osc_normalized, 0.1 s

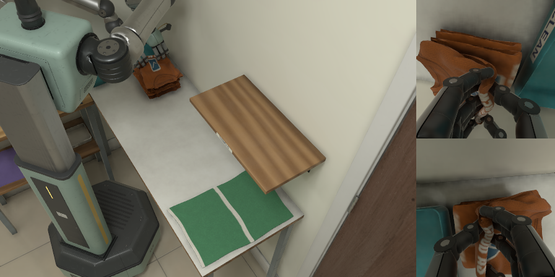R 603 -121 885, 12 -24 -96, -63 -77 11, 4, tips 0 -9 145, 23 1 145, 0 13 148, -23 4 146. L 528 -55 880, 21 -31 -93, 61 78 -12, 5, tips 0 11 145, 23 2 145, 0 -12 147, -23 -3 146. Base. Camera -725 -832 2130, 59 21 -78, 35 -94 1

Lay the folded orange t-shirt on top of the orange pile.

[0.012, 0.007, -0.014, -0.014, -0.004, -0.002, 1.00, 0.000, 0.000, 0.000, 0.000, 0.000, 0.000, 0.000, 0.000, 0.000, 0.000, 0.000, 0.000, 0.006, 0.010, -0.018, 0.000, 0.000, 0.000, 1.00, 0.000, 0.000, 0.000, 0.000, 0.000, 0.000, 0.000, 0.000, 0.000, 0.000, 0.000, 0.000, 0.000, 0.000, 0.000]
